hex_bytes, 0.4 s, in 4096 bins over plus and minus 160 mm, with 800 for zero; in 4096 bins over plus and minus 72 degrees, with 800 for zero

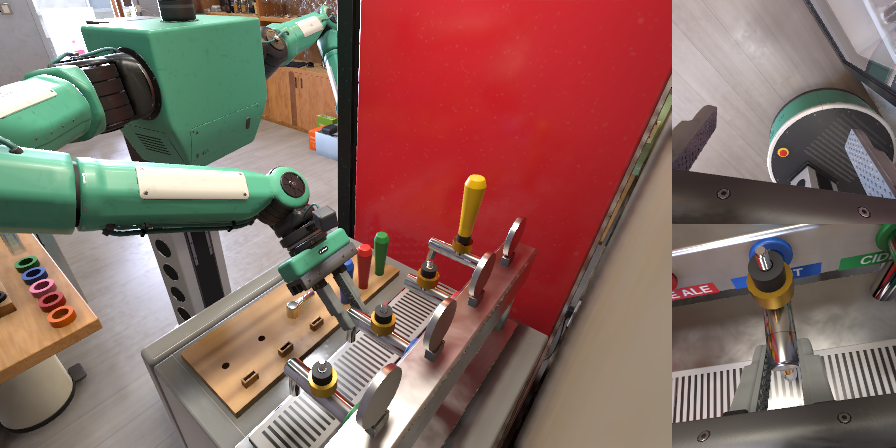R 22 416 388, 52 72 -46, -66 0 -75, 23. L 55 600 1248, 0 100 -1, 2 -1 -100, 110. Base. Camera 1431, 0 55 84, 100 1 0

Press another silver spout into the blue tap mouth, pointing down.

7F680A7ED8017FF7FBA7C7F77FD7FB8008008000007FC8027FF
